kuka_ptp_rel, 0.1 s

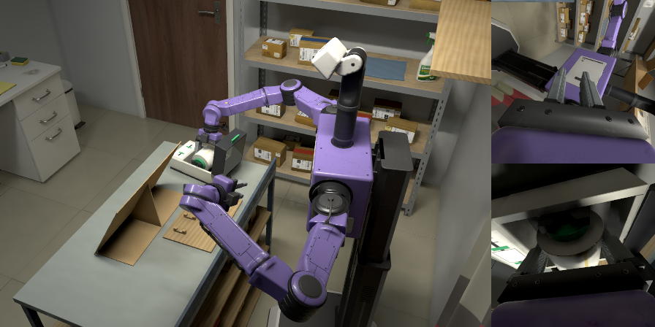R joints 83 58 83 77 85 76 104, 588 -330 70, 11 32 -94, -93 37 2, 90. L joints 86 85 114 118 125 108 -15, 332 209 389, -34 -82 -47, -22 -41 88, 28. Torso joints 755. Base. Camera 138 1151 1222, 15 -78 -61, -98 -18 0

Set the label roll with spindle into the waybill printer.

R: GRIP(79.5)
